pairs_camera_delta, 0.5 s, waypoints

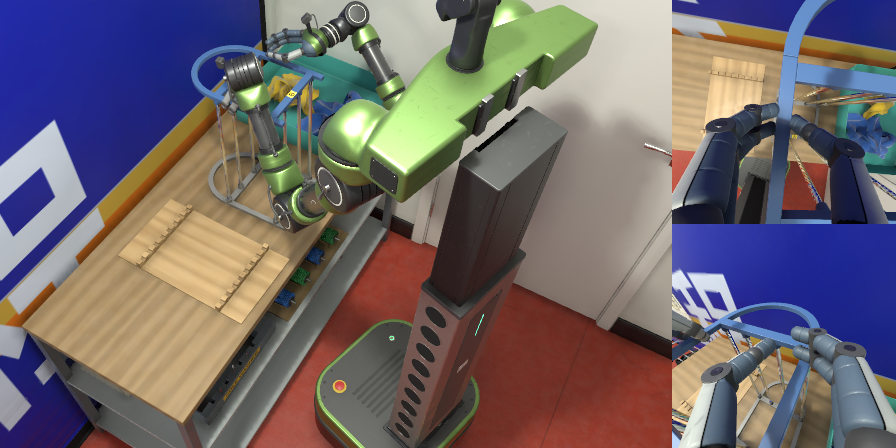R -172 -472 1851, -98 12 17, 1 -81 59, 17, tips 0 -18 146, 12 16 147, -12 17 146. L -264 -314 1780, -39 36 84, 45 -72 52, 9, tips 0 13 144, 12 -13 146, -12 -14 146. Base. Camera 2496, 3 -60 -80

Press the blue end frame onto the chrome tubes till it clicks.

R: position x=+9 y=-10 z=+15 rotation rx=-0.4 ry=-4.4 rz=-0.4 grip=+7 thumb thumb_x=+0 thumb_y=-4 thumb_z=+0 index index_x=+0 index_y=+4 index_z=+0 middle middle_x=+0 middle_y=+3 middle_z=+0 | L: position x=-1 y=+4 z=+3 rotation rx=+0.3 ry=+0.1 rz=+0.0 grip=+5 thumb thumb_x=+0 thumb_y=+3 thumb_z=+0 index index_x=+0 index_y=-3 index_z=+0 middle middle_x=+0 middle_y=-3 middle_z=+0 | base forward=+0 left=+0 turn_left=+0.0
